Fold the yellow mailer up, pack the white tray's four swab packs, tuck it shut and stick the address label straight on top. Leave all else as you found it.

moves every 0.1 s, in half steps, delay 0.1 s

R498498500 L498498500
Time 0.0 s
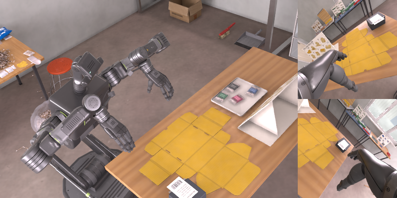C541 R440781501500600500583500444096t515488623i521606624m504606625r487607622l472604602e361758468 L480788579500600500417500556096t515512623i521394624m504394625r487393622l472396602e484766664

R498500500
L498500500
Re496492500 Le498492506
R498500502e494486502 Le495486508
R498498502e490482501 L498498502e493482509
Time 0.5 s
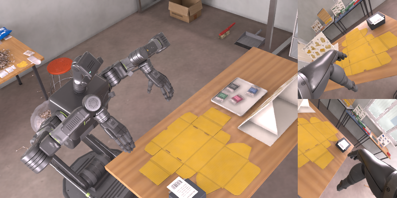C541 R440781501499600500583501444096t515488623i521606624m504606625r487607622l472604602e361758467 L480788579500600500417499556096t515512623i521394624m504394625r487393622l472396602e484765664

Re492484501 Le493484509
Re490478503 Le491478511
Re490478501 Le493478509
Re488472503 Le491472511
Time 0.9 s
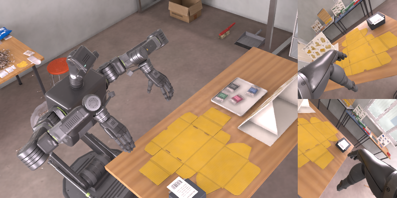C541 R440781501500600500583500444096t515488623i521606624m504606625r487607622l472604602e359754468 L480788579500600500417500556096t515512623i521394624m504394625r487393622l472396602e482761666

R498500502e490472503 Le491472511
Re490472503 Le491472509
Re490472503 Le491470509
Re492472503 Le491470509
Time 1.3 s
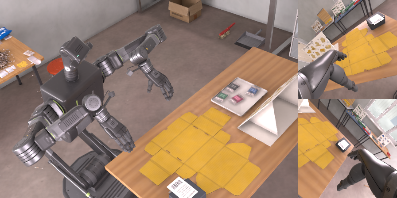C541 R440781501500600500583500444096t515488623i521606624m504606625r487607622l472604602e356747469 L480788579500600500417500556096t515512623i521394624m504394625r487393622l472396602e480755669

R498498500e492470503 Le491470507
Re492468503 Le491468507
Re492468503 Le491468507
Re494470504 L498498502e492468505
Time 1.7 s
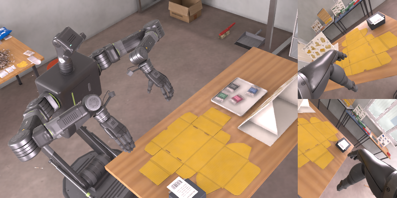C541 R440781501500600500583500444096t515488623i521606624m504606625r487607622l472604602e354741470 L480788579500600500417500556096t515512623i521394624m504394625r487393622l472396602e478748670

R498498500e496474504 Le494474504
Re496478504 Le496478504
Re498482502 Le496482502
R498496502 L498494500
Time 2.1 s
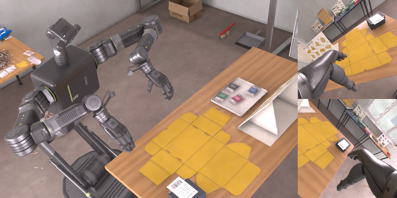C541 R440781501499600500583501444096t515488623i521606624m504606625r487607622l472604602e353735470 L480788579499600500417499556096t515512623i521394624m504394625r487393622l472396602e477743671

R498494502e498486502 Le498486502
L498498502
hold
hold
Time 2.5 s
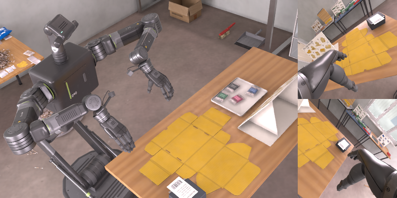C541 R440781501500600500583500444096t515488623i521606624m504606625r487607622l472604602e353733471 L480788579500600500417500556096t515512623i521394624m504394625r487393622l472396602e477740671

B501502499
B503509496
B507519492
B512530487
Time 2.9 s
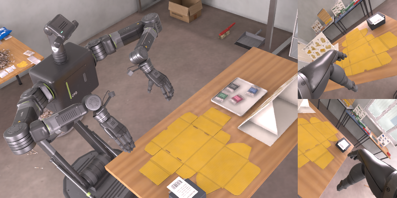C541 R440781501500600500583500444096t515488623i521606624m504606625r487607622l472604602e354733472 L481787579500600500417500557096t515512623i521394624m504394625r487393622l472396602e478740672

B516541483
B519549480
B522555477
B523558475
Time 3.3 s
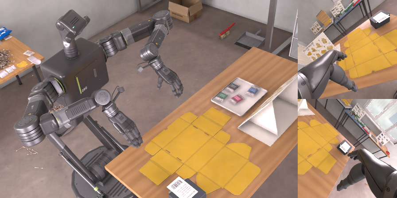C541 R451781508500600500580500440096t515488623i521606624m504606625r487607622l472604602e363733483 L495787584500600500420500560096t515512623i521394624m504394625r487393622l472396602e496740677

B524560473
B523558475
B522556476
B519550479
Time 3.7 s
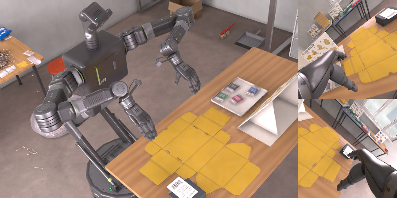C541 R467781517500600500575500434096t515488623i521606624m504606625r487607622l472604602e376733498 L517787589500600500425500566096t515512623i521394624m504394625r487393622l472396602e525740681

B517544481
B513534485
B509523490
B505512495
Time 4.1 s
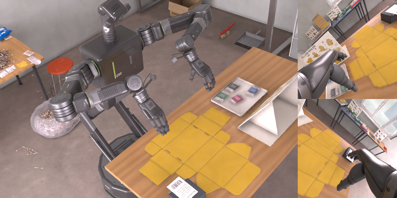C541 R480781523499600500571501429096t515488623i521606624m504606625r487607622l472604602e387733509 L534788593499600500429500571096t515512623i521394624m504394625r487393622l472396602e547740683

hold
hold
hold
hold
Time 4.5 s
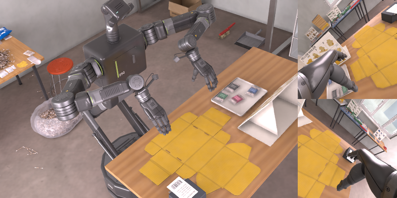C541 R480781523500600500570500429096t515488623i521606624m504606625r487607622l472604602e389733511 L535787592500600500430500571096t515512623i521394624m504394625r487393622l472396602e550740683

hold
hold
hold
hold
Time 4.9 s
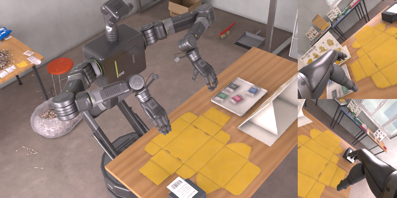C541 R481781523500600500570500429096t515488623i521606624m504606625r487607622l472604602e389733511 L536788592500600500430500571096t515512623i521394624m504394625r487393622l472396602e550740683

hold
Li499500500m500508500r500502501
Li497500500m500530494r500525500l501510505
Li495500500m501553474r501555484l504540505
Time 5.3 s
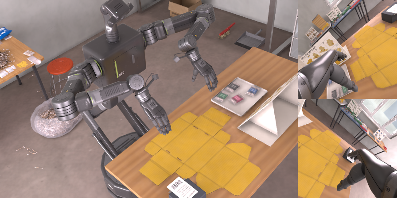C541 R481781523500600500570500429096t515488623i521606624m504606625r487607622l472604602e389733511 L536787592500600500430500571096t515512623i521394624m504396625r487394622l472396602e550740683

Li495500500m502550454r502558458l507562483
Lm502528458r502536447l506550456
Ll503522457
Ll500502475
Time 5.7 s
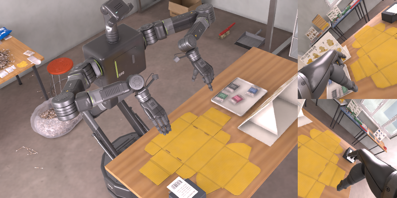C541 R481781523500600500570500429096t515488623i521606624m504606625r487607622l472604602e389733511 L536787592500600500430500571072t515512623i515395624m506455582r489459582l478459586e550740683

Lr500500496l500500494
Lm500500499l501500498
Ll501500498
hold
Ri499500500m500496500
Ri497500500m500476497r500484501l500495502
